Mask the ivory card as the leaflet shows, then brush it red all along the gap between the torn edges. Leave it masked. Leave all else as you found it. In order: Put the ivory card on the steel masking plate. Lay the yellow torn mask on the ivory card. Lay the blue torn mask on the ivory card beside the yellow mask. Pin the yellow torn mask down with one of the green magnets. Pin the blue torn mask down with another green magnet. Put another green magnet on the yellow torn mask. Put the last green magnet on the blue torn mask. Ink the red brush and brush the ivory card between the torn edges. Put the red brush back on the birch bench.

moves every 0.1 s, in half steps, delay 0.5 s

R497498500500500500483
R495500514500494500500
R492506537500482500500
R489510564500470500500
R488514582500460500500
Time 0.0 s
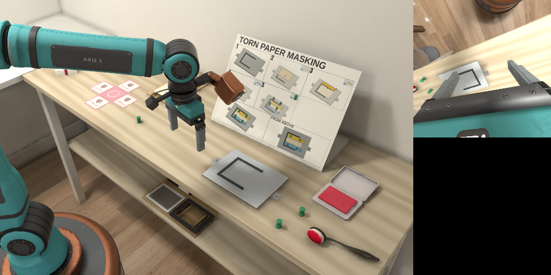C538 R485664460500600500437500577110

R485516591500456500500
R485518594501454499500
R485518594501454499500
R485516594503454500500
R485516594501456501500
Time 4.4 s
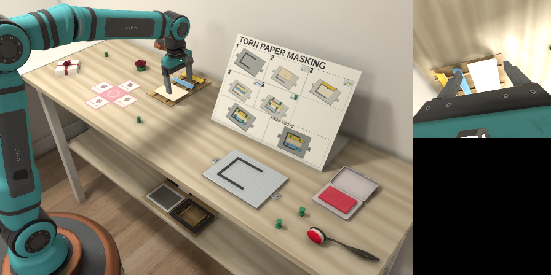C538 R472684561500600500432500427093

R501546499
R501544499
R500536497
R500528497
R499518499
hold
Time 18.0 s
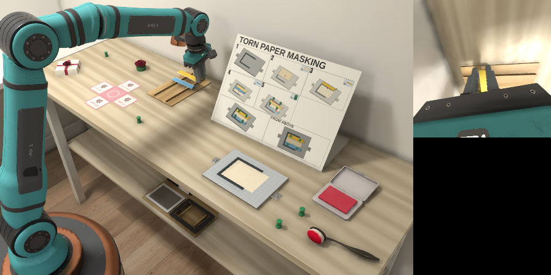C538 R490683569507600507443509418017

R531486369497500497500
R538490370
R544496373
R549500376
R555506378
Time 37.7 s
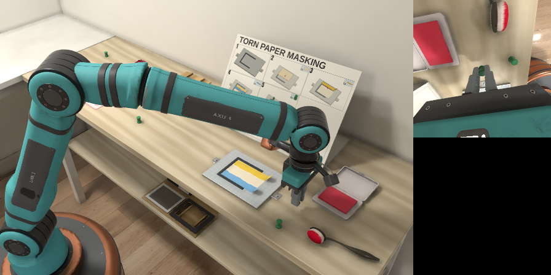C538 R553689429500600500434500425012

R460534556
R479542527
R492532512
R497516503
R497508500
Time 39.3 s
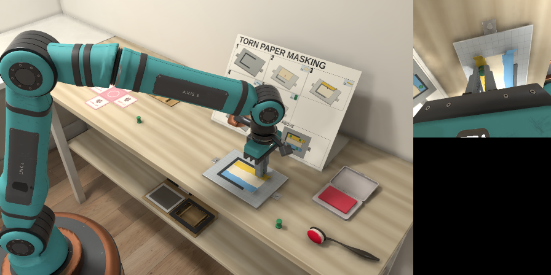C538 R536694456500600500434500425011

R485480513501500499468
R468468528
R440474548
R418490563
R425516553
R449532537
R472526518
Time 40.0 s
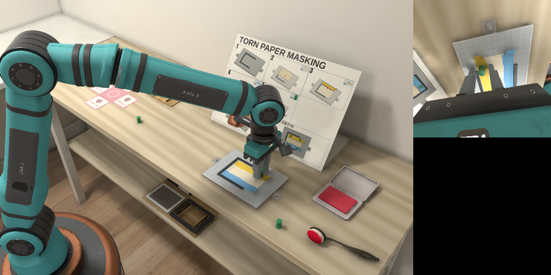C538 R535693456500600500434500425012

R486518509
hold
R500512497500500503500
hold
hold
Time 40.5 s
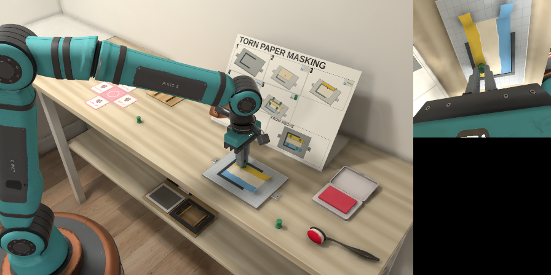C538 R522694466501600500434501425013

hold
R497496500
hold
hold
hold
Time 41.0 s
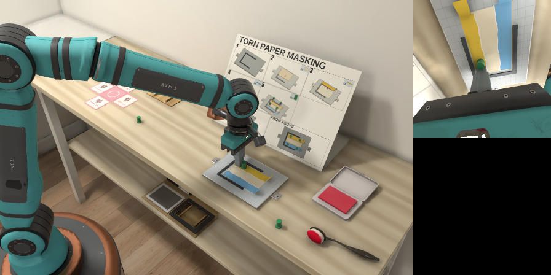C538 R521696467500600500434500425000

hold
R497498500
R499500501
hold
R499500504
R499500507
R499500510
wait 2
R499498501
R497494500
R493490496
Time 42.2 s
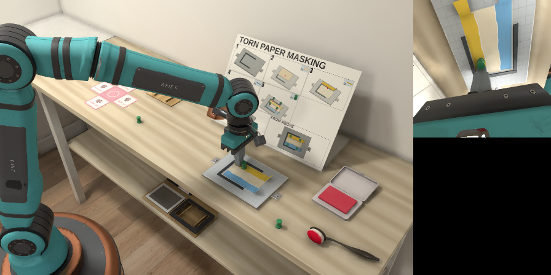C538 R521696468500600500434500425000

R487486488
R474488469
R465492453
R462498444
R468500447
R481500462
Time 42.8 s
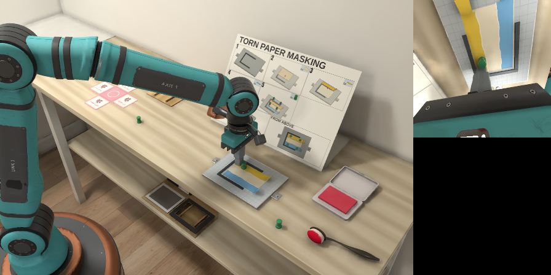C538 R521696469500600500434500425000

hold
hold
hold
hold
R497500500
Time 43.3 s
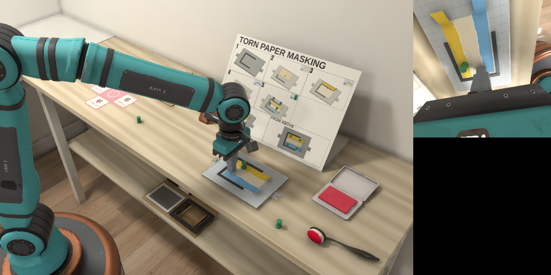C538 R515695459500600500434500425000

R497504500
R497506500
R497504500
R496502502
R493500502
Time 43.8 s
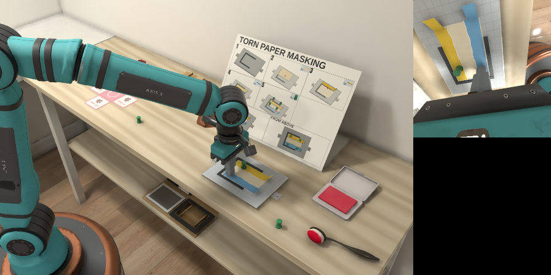C538 R514695457500600500434500425000

R490500502
R489500503
R489500503
R489500503
hold
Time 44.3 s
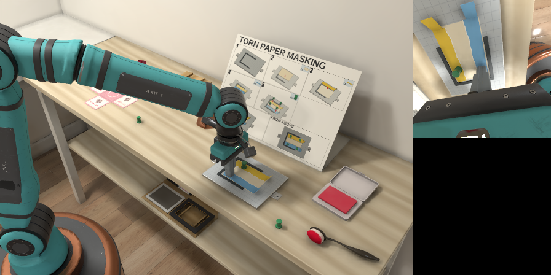C538 R514696457500600500434500425000

hold
R496498502
R499496501
R507492504
R517490508
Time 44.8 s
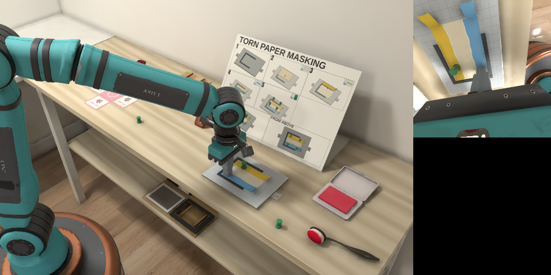C538 R512696457500600500434500425000

R530490515
R536494518
R527496512
R514496505
hold
R497498500
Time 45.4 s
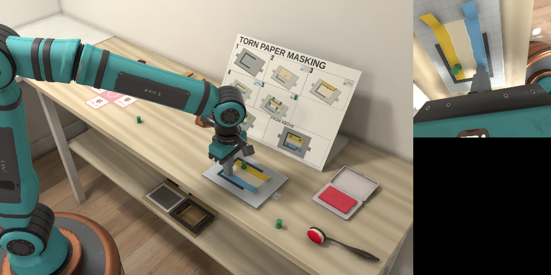C538 R513695458500600500434500425000

hold
hold
hold
R499486501
R499474501
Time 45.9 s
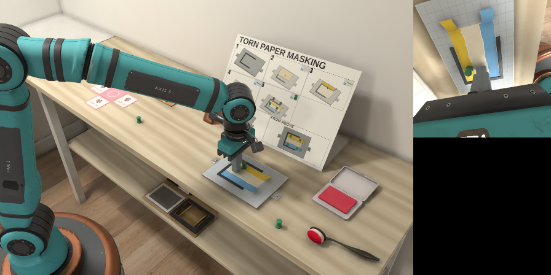C538 R518695460500600500434500425000

R499468501
R503470503
R513480510
R523488516500500500528
R526496519
R524498518
R514500511
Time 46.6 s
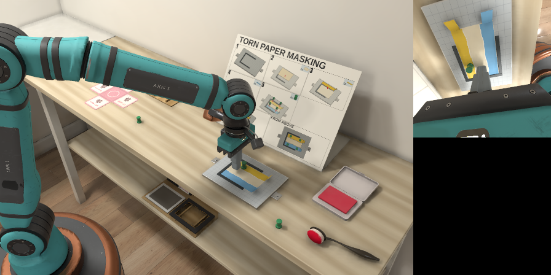C538 R519691460500600500434500425000

R506504506
R499512501
R497518500
R497520500
R499516501
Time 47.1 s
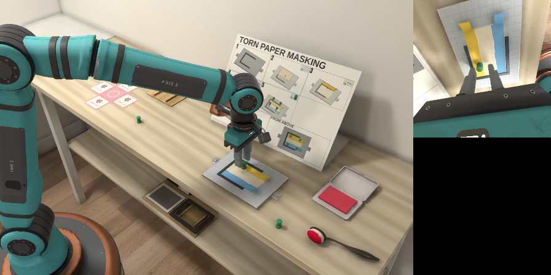C538 R524690464500600500434500425028

R499508501
hold
R497498500
R497498500500500500472
hold
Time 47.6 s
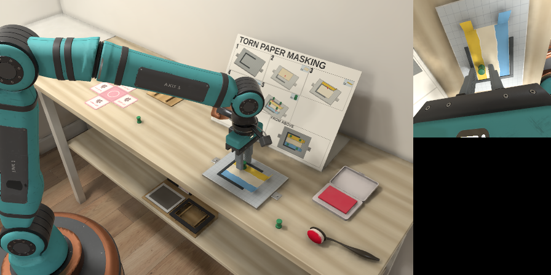C538 R524694464500600500434500425028

hold
hold
hold
hold
R497488500
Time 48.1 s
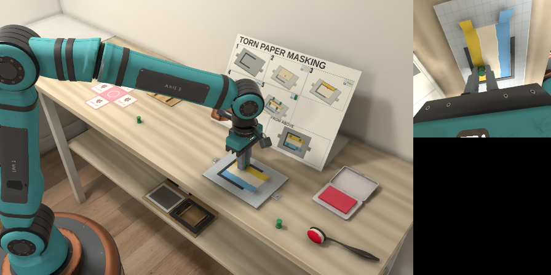C538 R524694464500600500434500425011

R496480502
R492478512
R488482522
R491502521
R493512513
R497512503
R497508500
hold
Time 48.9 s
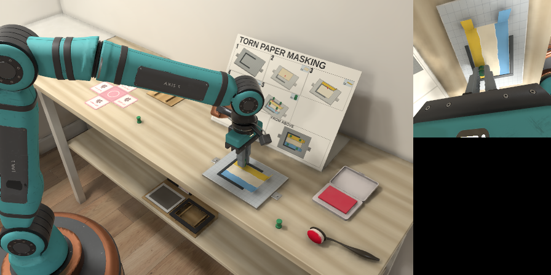C538 R524692465500600500434500425011

hold
hold
hold
hold
R499496501500500500521
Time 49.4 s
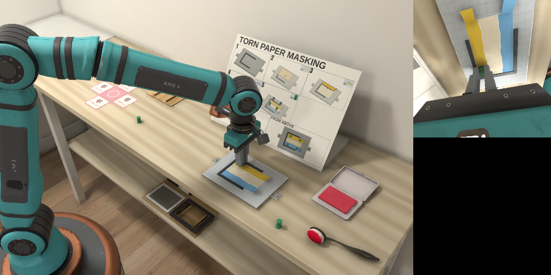C538 R523694467500600500434500425012

hold
hold
R497498500
hold
hold
R508496488
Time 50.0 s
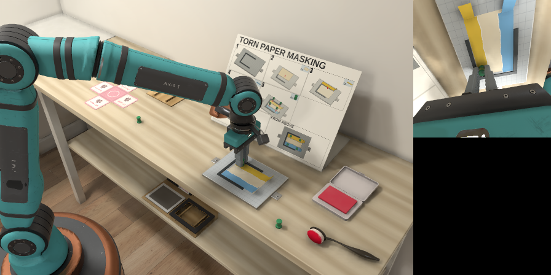C538 R523694467500600500434500425024

R518496478
R525498468
R522498466
R509498464
R496496463499500499468
R485496464
R482498469
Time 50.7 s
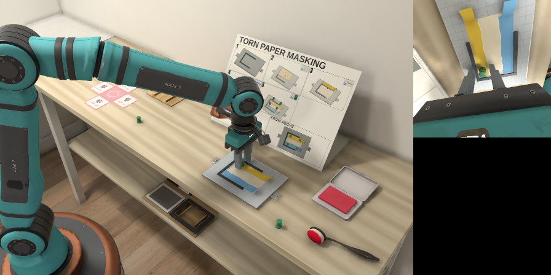C538 R524694466500600500434500425032

R485500481
R493504490
R496504499
R497506500
R497504500
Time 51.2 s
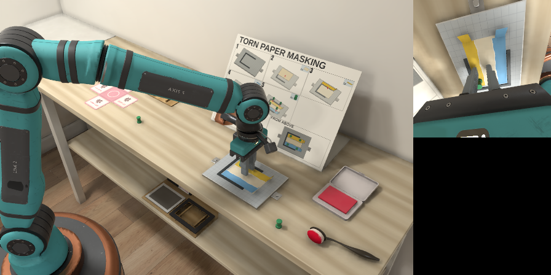C538 R526694457500600500434500425000

hold
R496500502
R494500503
R493500504
R492500506
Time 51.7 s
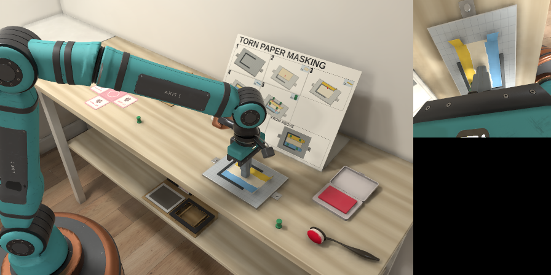C538 R525696455500600499434499425000

R492500506
R492500506
hold
hold
R496496502
R497494500
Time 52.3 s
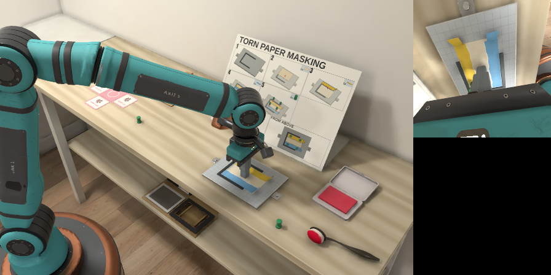C538 R524696456500600499434500425000

R497488500
R499484499
hold
hold
hold
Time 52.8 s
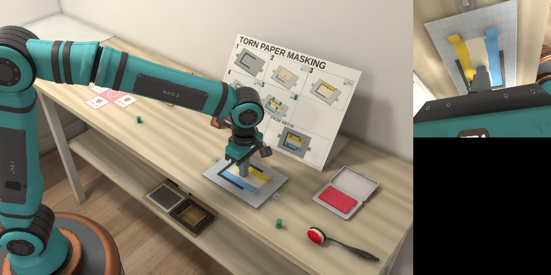C538 R524696457500600499434499425000

hold
R506496511501500499531
R515498522
R521498531
R519500532
